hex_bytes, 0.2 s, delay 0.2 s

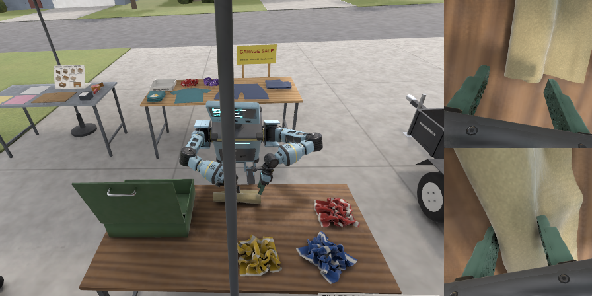R 19 1214 1240, 8 95 31, 3 -31 95, 45. L 182 1155 1240, -30 94 -14, 5 16 99, 66. Base. Camera 1265, -3 56 83, 100 5 0

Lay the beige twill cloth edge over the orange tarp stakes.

7FE8077EB6D17F1813A5C86383082C9177FF856671800800800
